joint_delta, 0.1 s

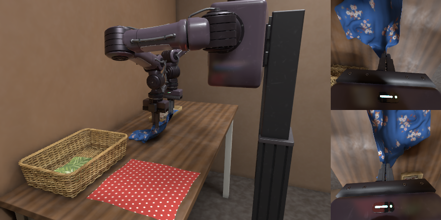R joints 94 48 -116 118 -68 -11 68, 391 -186 122, 5 0 -100, 100 0 5, 2. L joints 86 13 -108 101 -72 -10 88, 390 1 107, 5 0 -100, -100 -1 -5, 2. Torso joints 783. Base. Camera -73 930 489, 39 -88 -29, -92 -40 -3

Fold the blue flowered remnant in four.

R523513520516480507506501 L558504493530500525524501 T501 B500500500
